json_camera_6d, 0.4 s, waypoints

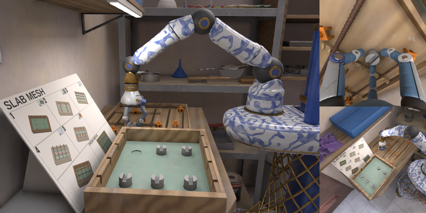R -120 75 1090, -1 96 27, -99 2 -12, 45, tips 0 -31 146, 26 15 147, -27 15 147. Base. Camera 390, 1 -96 -26
{"arm": {"position": [-0.120, 0.075, 1.090], "rotation": [0.117, 0.265, -0.957, -0.993, 0.018, -0.116], "gripper": 0.045, "thumb": [0.000, -0.031, 0.146], "index": [0.026, 0.015, 0.147], "middle": [-0.027, 0.015, 0.147]}, "base": [0.000, 0.000, 0.000]}

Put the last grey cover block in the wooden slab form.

{"arm": {"position": [-0.120, 0.076, 1.090], "rotation": [0.119, 0.266, -0.957, -0.993, 0.018, -0.118], "gripper": 0.036, "thumb": [0.000, -0.024, 0.146], "index": [0.022, 0.013, 0.147], "middle": [-0.023, 0.013, 0.147]}, "base": [0.000, 0.000, 0.000]}
